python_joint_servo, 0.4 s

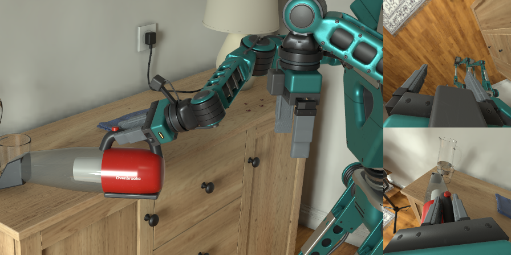R joints 91 -17 -104 46 -145 85 76, 657 51 157, 82 -39 -41, -26 -90 34, 28. L joints 135 69 -106 92 -73 116 -156, 390 413 296, 0 0 -100, 0 -100 0, 94. Torso joints 120. Camera 687 1356 696, -13 -92 -37, -99 12 4
right.servo_j([1.591, -0.304, -1.813, 0.806, -2.537, 1.475, 1.329])
right.gripper.move(0.028)
left.servo_j([2.360, 1.212, -1.855, 1.606, -1.273, 2.017, -2.718])
left.gripper.move(0.094)
torso.move(0.120)

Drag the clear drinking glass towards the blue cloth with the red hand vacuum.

right.servo_j([1.641, -0.105, -1.825, 1.124, -2.557, 1.472, 1.340])
right.gripper.move(0.000)
left.servo_j([2.362, 1.214, -1.854, 1.609, -1.273, 2.018, -2.717])
